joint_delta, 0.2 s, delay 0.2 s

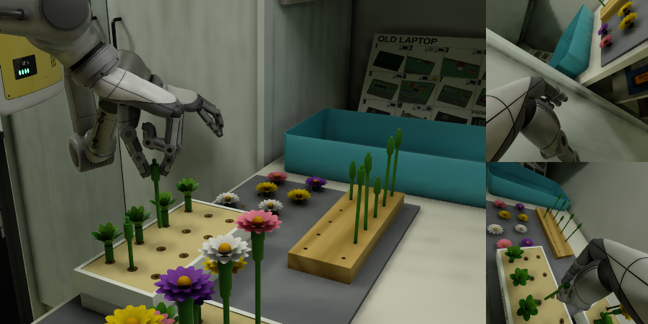R joints 43 98 -44 120 -94 47 -161, 504 -339 197, 0 0 -100, 93 37 0, 1, tips 16 38 135, 17 62 136, 7 48 71, -11 45 64. L joints -1 7 -44 139 -51 -110 26, 396 206 72, 11 37 -92, -95 -24 -21, 104, tips 9 10 133, 25 -112 135, 6 -113 135, -11 -113 131. Torso joints 713. Base. Camera 769 -1013 459, -19 92 -34, 98 20 -1

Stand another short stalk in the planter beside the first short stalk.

R483486490501467484514499t501507498i501493498m500500500r500500500 B500500500
